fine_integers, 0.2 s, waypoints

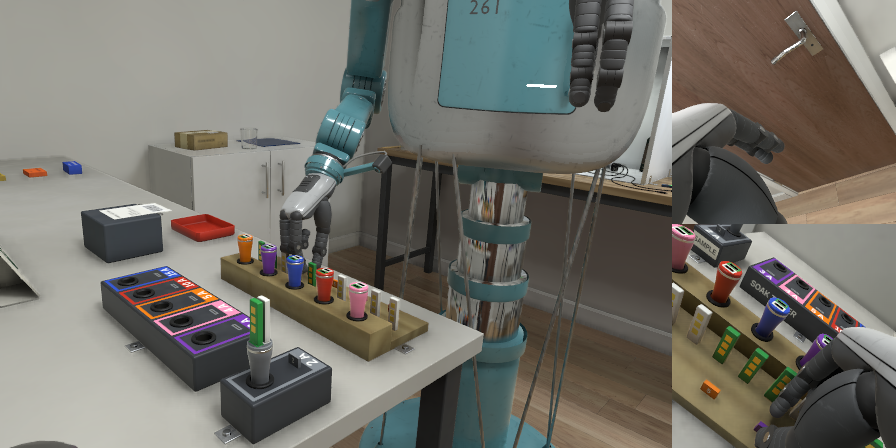R 284 -242 35, 10 14 -98, 94 -35 4, 4, tips 15 33 124, 16 60 125, 6 43 74. L 463 93 310, 0 0 -100, -100 0 0, 96, tips 15 12 123, 21 -106 124, 4 -106 125. Base. Camera 947 70 313, -89 -36 -28, -39 92 4
28366,-24174,3525,-25159,-17566,-2498,378,1538,3287,12434,1587,5996,12520,615,4332,7390,46294,9270,30961,22215,-22205,4,9600,1522,1198,12310,2118,-10567,12423,410,-10621,12529,0,0,0

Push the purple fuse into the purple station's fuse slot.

28070,-24063,3216,-25406,-17582,-2027,396,1527,3299,12433,1576,6042,12529,611,4388,7464,46366,9215,30977,22216,-22207,-6,9600,1522,1198,12310,2118,-10567,12423,410,-10621,12529,-1,9,1
